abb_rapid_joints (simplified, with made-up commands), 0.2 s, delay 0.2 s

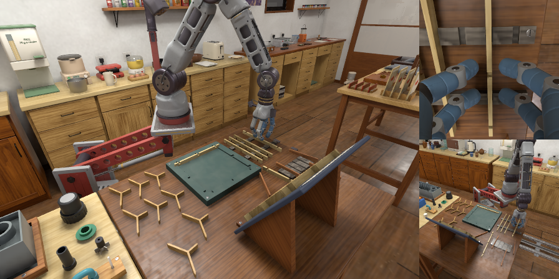R joints 31 28 122 -1 30 -63, 685 -235 842, -1 0 -100, 85 53 -1, 20, tips 19 -18 146, 18 18 147, -18 18 147, -18 -18 147. Torso joints 368. Base. Camera 356 -1079 1335, 10 86 -50, 99 -13 -2
MoveAbsJ [31.1,28.4,122.2,-0.5,30.0,-62.7], v10, fine, tool0;
g_MoveTo 20.3;
Set_thumb [18.5,-18.0,146.4];
Set_index [18.4,18.2,146.5];
Set_middle [-18.4,18.1,146.8];
Set_ring [-18.4,-18.0,146.5];
Set_torso [367.5];
Set_base [0.0,0.0,0.0];

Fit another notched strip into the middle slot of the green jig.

MoveAbsJ [31.1,28.9,122.3,-0.3,29.4,-63.0], v10, fine, tool0;
g_MoveTo 18.5;
Set_thumb [18.5,-16.5,146.4];
Set_index [18.4,16.6,146.5];
Set_middle [-18.4,16.1,146.8];
Set_ring [-18.4,-16.4,146.5];
Set_base [0.1,0.0,0.0];
